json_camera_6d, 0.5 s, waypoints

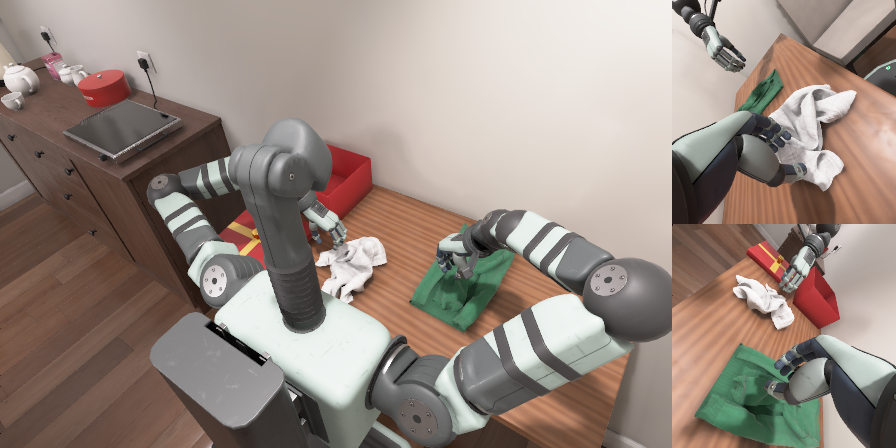R 248 102 932, 14 75 64, -57 -47 67, 18, tips 13 24 104, 17 55 105, 4 55 106, -10 55 102. L -22 49 1118, 11 73 68, -89 -23 40, 36, tips 12 -15 104, 18 -64 105, 3 -64 105, -11 -64 102. Base. Camera 863, -11 -73 -67
{"right": {"position": [0.248, 0.102, 0.932], "rotation": [-0.811, 0.458, -0.363, -0.568, -0.471, 0.675], "gripper": 0.018, "thumb": [0.013, 0.024, 0.104], "index": [0.017, 0.055, 0.105], "middle": [0.004, 0.055, 0.106], "ring": [-0.010, 0.055, 0.102]}, "left": {"position": [-0.022, 0.049, 1.118], "rotation": [-0.450, 0.645, -0.618, -0.886, -0.235, 0.401], "gripper": 0.036, "thumb": [0.012, -0.015, 0.104], "index": [0.018, -0.064, 0.105], "middle": [0.003, -0.064, 0.105], "ring": [-0.011, -0.064, 0.102]}, "base": [0.000, 0.000, 0.000]}

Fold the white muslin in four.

{"right": {"position": [0.248, 0.102, 0.932], "rotation": [-0.811, 0.458, -0.364, -0.568, -0.471, 0.675], "gripper": 0.018, "thumb": [0.013, 0.024, 0.104], "index": [0.017, 0.055, 0.105], "middle": [0.004, 0.055, 0.106], "ring": [-0.011, 0.055, 0.102]}, "left": {"position": [0.042, 0.036, 1.099], "rotation": [-0.478, 0.634, -0.608, -0.871, -0.256, 0.419], "gripper": 0.074, "thumb": [0.012, 0.004, 0.104], "index": [0.018, -0.083, 0.105], "middle": [0.004, -0.083, 0.105], "ring": [-0.011, -0.084, 0.103]}, "base": [0.000, 0.000, 0.000]}
